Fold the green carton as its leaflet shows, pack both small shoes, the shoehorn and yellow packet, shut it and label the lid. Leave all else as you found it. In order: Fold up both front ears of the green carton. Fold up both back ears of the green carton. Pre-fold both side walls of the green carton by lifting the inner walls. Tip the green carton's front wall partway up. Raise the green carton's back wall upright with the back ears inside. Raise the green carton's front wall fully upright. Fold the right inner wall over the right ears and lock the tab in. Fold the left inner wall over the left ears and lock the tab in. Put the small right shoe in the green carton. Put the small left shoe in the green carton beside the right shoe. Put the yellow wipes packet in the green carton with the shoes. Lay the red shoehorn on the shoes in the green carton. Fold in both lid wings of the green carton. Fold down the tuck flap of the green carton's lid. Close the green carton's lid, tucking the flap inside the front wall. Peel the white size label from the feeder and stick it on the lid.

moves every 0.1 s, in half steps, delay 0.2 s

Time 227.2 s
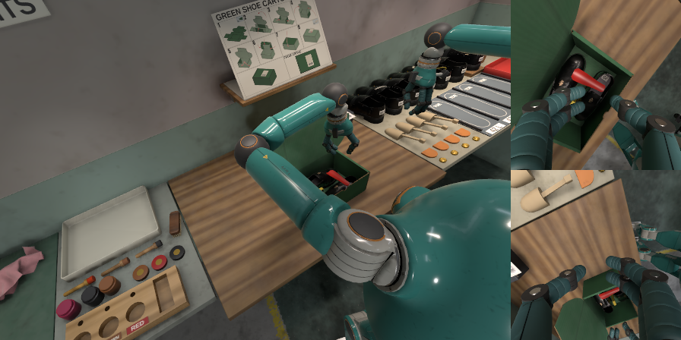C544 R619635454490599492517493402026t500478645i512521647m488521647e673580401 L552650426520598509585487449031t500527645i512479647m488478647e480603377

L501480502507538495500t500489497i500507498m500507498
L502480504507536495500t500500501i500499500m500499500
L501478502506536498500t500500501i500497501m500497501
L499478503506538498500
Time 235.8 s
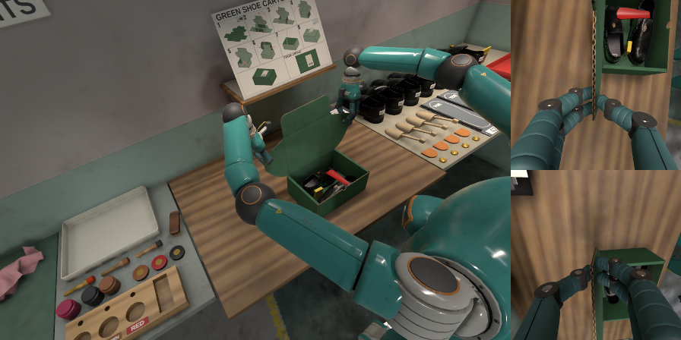C544 R566649469494599490554494416000t500492645i512506646m488507646e626592426 L486650419530594513554495416000t500508645i512493646m488494646e482607339

R510494477501536497500 L518492480495466498500
R508494477502538499500e535476501 L520494481495464498500
R505496476502538499500e530476499 L521496483494464496500
R505496474501538497500e527478498 L522494485494464496500
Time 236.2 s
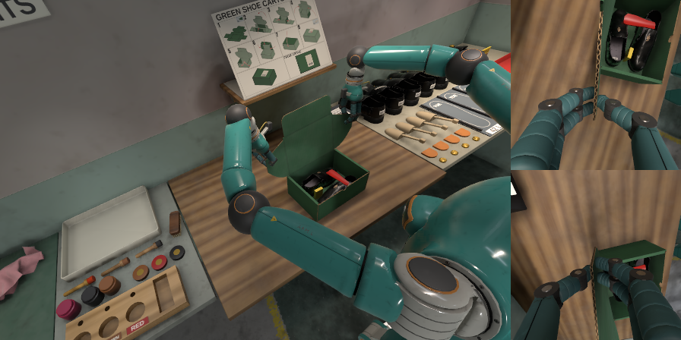C544 R568648465493599492531495405000t500492645i512506646m488507646e633588427 L489649415527595517572492431000t500508645i512494646m488494646e477608332

R502494473502538499500 L524494486496464495500
R499496472502538499500 L525496488496464495500
R498492473502538499500 L526492489498464496500
R497494471500538500500 L529494490498464496500
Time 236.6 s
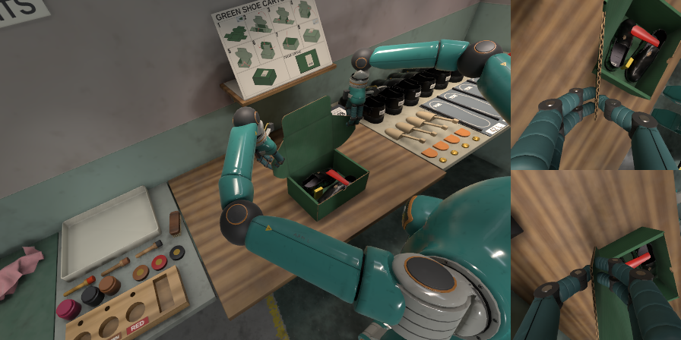C544 R569648460493600496504496400000t500492645i512505646m488507646e639584427 L493649412525595521588488453000t500508645i512494646m488494646e474608327

R494496470502538499500 L529496490498464496500
R494498470503538501500e508478493 L529496492500464496500
R494498470503538501500 L531498492500464496500
R493498468505538502500 L533498491503464497500
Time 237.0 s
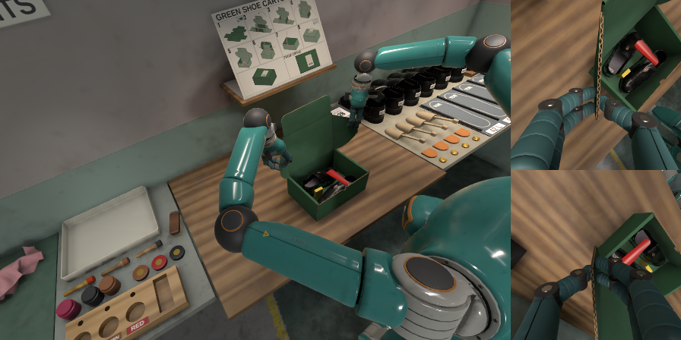C544 R569647455492600499475497403000t500492645i512505646m488506646e641580425 L498648410520594526597485479000t500508645i512494646m488494646e472607323

R494506466506536504500 L534506488506464498500
R496506463507536506500 L536506487508464499500
R497508462509536507500 L537510485510466498500
R499512460510534509500e513476490 L536514483513466499500
